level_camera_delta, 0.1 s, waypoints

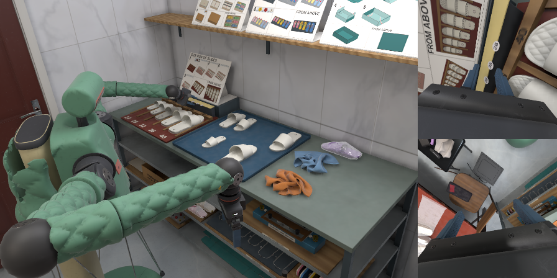R 10 768 797, 0 100 0, -23 0 97, 110. L -172 928 2194, 60 58 55, -43 81 -39, 36. Base. Camera 1043, -4 49 87, 100 8 0

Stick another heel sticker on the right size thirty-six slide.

R500500500500500500500 L506508506500500500500 B500500500
